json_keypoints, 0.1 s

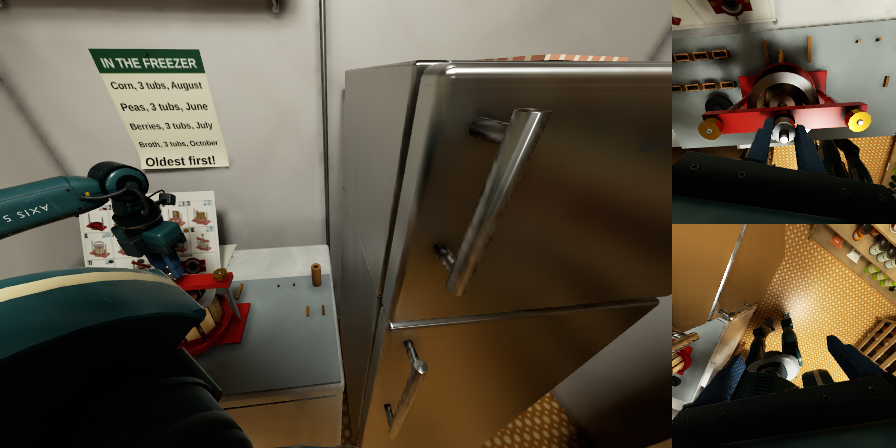R 282 -177 516, 0 1 -100, -9 -100 -1, 110. L 192 554 228, 0 0 -100, 38 -92 0, 29. Base. Head 34 34. Camera 103 50 587, 69 47 -55, 56 -83 0
{"right": {"points": [282.1, -177.2, 635.8, 287.9, -111.8, 516.2, 275.8, -241.2, 515.5]}, "left": {"points": [191.8, 553.4, 347.8, 201.4, 531.0, 227.7, 182.7, 576.1, 227.8]}, "base": [0.0, 0.0, 0.000], "head": [0.595, 0.586]}

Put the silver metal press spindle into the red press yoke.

{"right": {"points": [282.4, -177.1, 635.8, 288.2, -111.8, 516.1, 276.1, -241.2, 515.5]}, "left": {"points": [191.7, 553.5, 347.0, 204.2, 524.2, 227.0, 179.7, 583.1, 227.0]}, "base": [0.0, -0.1, 0.000], "head": [0.593, 0.586]}
